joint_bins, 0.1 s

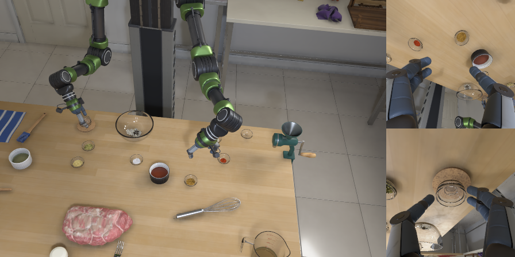R joints 11 3 109 36 -88 149, 493 -209 49, -13 22 -97, -85 -52 0, 62, tips 0 -40 145, 12 38 146, -12 39 147. L joints 22 59 43 43 -102 117, 711 387 202, -21 -14 -97, 57 -82 -1, 73, tips 0 46 145, 12 -44 147, -12 -45 147. Torso joints 714. Base. Camera 1695 442 1412, -67 -7 -74, -15 99 5

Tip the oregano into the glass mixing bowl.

126 134 128 128 122 131 149 128 128 128 128 128 128 128 128 128 128 128 128 128 128 128 149 128 128 128 128 128 128 128 128 128 128 128 128 128
